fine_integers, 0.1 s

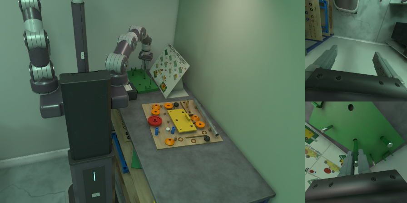R 523 -518 134, 7 -5 -100, 57 82 0, 15. L 387 208 367, 0 0 -100, 0 100 0, 94. Base. Camera -1170 86 1082, 75 -31 -58, -33 -94 8
52316,-51756,13422,9094,29177,-371,1528,38683,20764,36653,-1,-31397,-13,9400,0,0,0

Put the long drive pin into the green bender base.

52278,-51794,13269,9085,29155,-418,12,38707,20766,36643,0,-31406,4,9400,2,-5,2
